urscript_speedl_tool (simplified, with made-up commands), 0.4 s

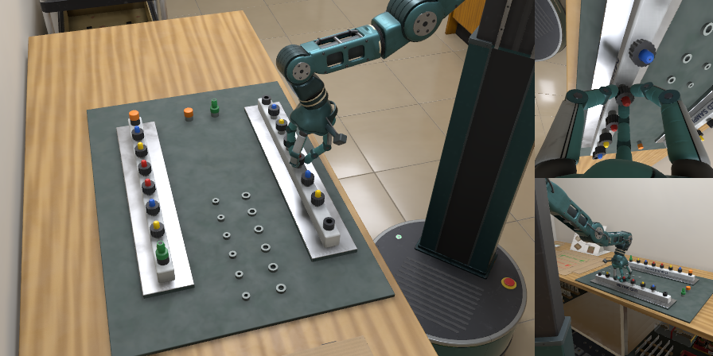R 75 862 1060, -22 97 -1, -97 -22 -8, 23, tips 0 -19 152, 17 10 152, -18 10 152. Base. Camera 1804, 0 66 75, 100 0 0

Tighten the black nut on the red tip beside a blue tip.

speedl(in_tool([0.003, 0.001, 0.001, 0.06, -0.45, 2.14]), a=5)
rq_move(241)
set_thumb([0.000, 0.000, 0.000])
set_index([0.000, 0.000, 0.000])
set_middle([0.000, 0.000, 0.000])
set_base([0.000, 0.000, 0.000])
